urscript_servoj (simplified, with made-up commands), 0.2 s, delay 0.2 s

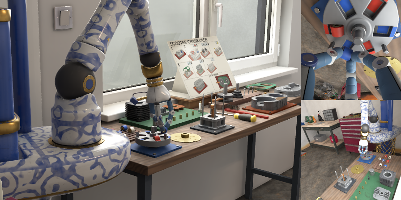R joints -27 34 10 111 -30 36 8, 454 222 79, 16 -13 -98, 61 79 0, 12, tips 0 -24 147, 7 5 147, -7 5 147. Torso joints 495. Base. Camera -354 -1316 567, 43 88 -22, 90 -44 1
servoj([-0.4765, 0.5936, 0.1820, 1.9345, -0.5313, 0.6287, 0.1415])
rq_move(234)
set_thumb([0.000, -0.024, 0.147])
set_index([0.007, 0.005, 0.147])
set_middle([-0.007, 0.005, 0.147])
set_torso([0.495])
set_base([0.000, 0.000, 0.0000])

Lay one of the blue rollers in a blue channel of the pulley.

servoj([-0.4884, 0.6170, 0.1685, 1.9428, -0.5490, 0.5970, 0.1560])
rq_move(255)
set_thumb([0.000, -0.012, 0.143])
set_index([0.001, -0.002, 0.142])
set_middle([-0.001, -0.002, 0.142])
set_base([0.000, 0.000, 0.0001])
